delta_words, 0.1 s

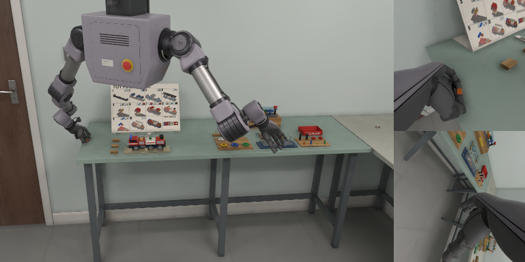R 374 742 1560, 47 76 -45, 35 30 89, 96, tips 15 -12 123, 26 105 124, 5 106 125, -16 106 122, -40 102 103. L -613 937 2016, 42 90 -14, -9 -11 -99, 2, tips 16 -33 108, 22 -57 109, 5 -44 66, -12 -41 58, -27 -38 53. Base. Camera 934, 1 39 92, 100 -2 0

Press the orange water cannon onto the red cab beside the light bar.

R right 0t500500500i500500500r500500500 L up 8 near 2 tipleft 1 close 2t501495498i500505498m500500498r500499499l500499498 B500500500
